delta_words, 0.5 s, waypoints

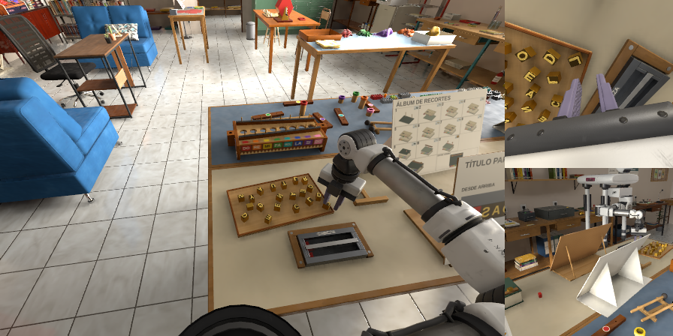R 244 528 404, 0 100 0, 74 0 -68, 24. Base. Head -8 43. Camera 602, 0 69 73, 100 0 0

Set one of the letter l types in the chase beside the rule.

R right 1 down 19 away 27 tipaway 1 ccw 7 B500500500
